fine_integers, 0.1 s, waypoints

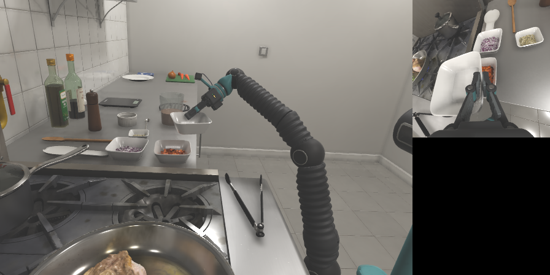R 545 -264 147, 73 40 -55, 20 -90 -39, 4. Camera 527 666 436, -5 -93 -37, -100 3 6
54516,-26377,14663,-24296,-229,-11540,411

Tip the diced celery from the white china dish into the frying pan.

54583,-38493,12092,-24747,1964,-12196,0
